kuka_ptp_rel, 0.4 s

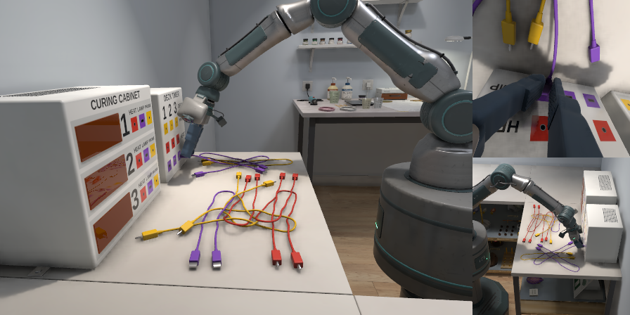R joints -10 42 81 23 40 -29, 726 185 55, 26 30 -92, -42 89 18, 11. Torso joints 38. Base. Camera 164 904 314, 45 -84 -30, -88 -47 -3

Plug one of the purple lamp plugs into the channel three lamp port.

PTP_REL {A1 -0.14, A2 1.39, A3 -2.51, A4 -0.60, A5 1.05, A6 0.89}
GRIP(0.3)
SET_base({forward -0.2, left -0.3, turn_left 0.00})
